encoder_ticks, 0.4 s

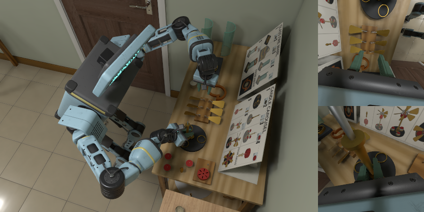R joints -48 141 70 120 41 -33 -119, 540 -19 90, 52 64 -57, 78 -63 0, 13. L joints 146 33 -97 88 -70 97 142, 547 176 209, -1 0 -100, -100 6 1, 41. Torso joints 326. Base. Camera 715 -646 1311, -26 49 -83, 92 37 -7
1499,3656,2848,3417,2513,1674,697,13,3707,2424,946,3048,1246,3152,3660,41,326,0,0,2048

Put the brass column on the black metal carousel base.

1500,3656,2848,3419,2513,1673,698,8,3707,2425,947,3050,1247,3152,3660,41,326,9,16,2048
